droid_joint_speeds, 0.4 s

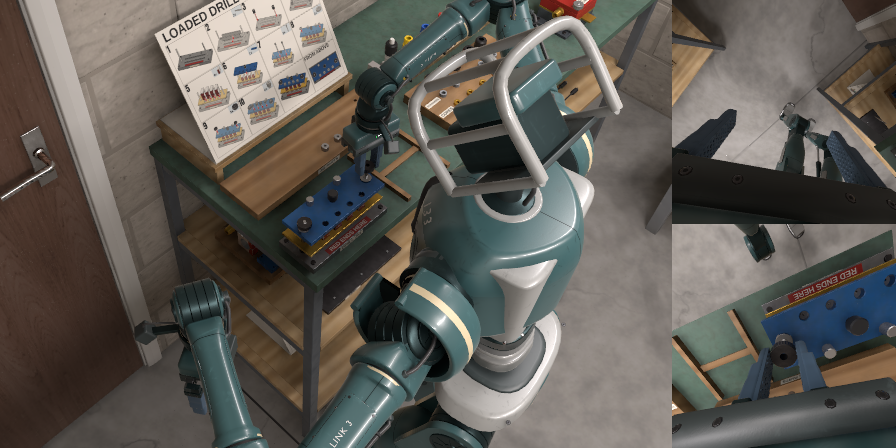R joints 116 47 -122 125 -82 70 90, 363 -183 133, 0 1 -100, 33 94 1, 29. L joints 133 94 -122 129 -86 100 -121, 302 382 186, 0 0 -100, 39 -92 0, 110. Torso joints 437. Base. Camera -129 747 1286, 31 -52 -79, -83 -56 4

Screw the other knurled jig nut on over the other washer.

[-0.06, -0.01, -0.03, -0.01, -0.07, -0.04, 0.02, 0.81, 0.00, 0.00, 0.00, 0.00, 0.00, 0.00, 0.00, 0.00, 0.000, 0.000, 0.000, 0.000]
